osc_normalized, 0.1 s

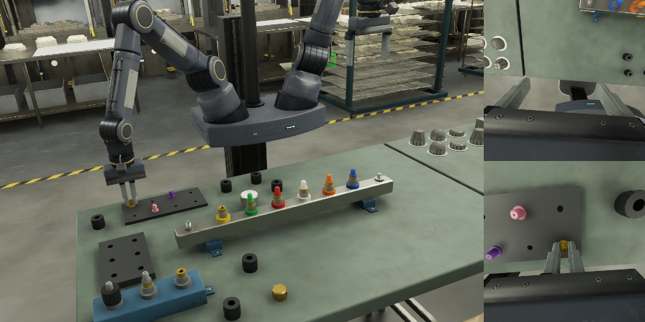R 306 -532 849, 0 0 -100, 0 -100 0, 12. L 395 206 1186, 0 0 -100, 0 -100 0, 110. Base. Camera 1429 -552 1437, -86 29 -41, 34 94 -7

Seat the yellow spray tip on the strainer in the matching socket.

[0.001, 0.005, 0.050, 0.000, 0.000, 0.000, 0.88, 0.000, 0.000, 0.000, 0.000, 0.000, 0.000, -1.00, 0.000, 0.000, 0.000]
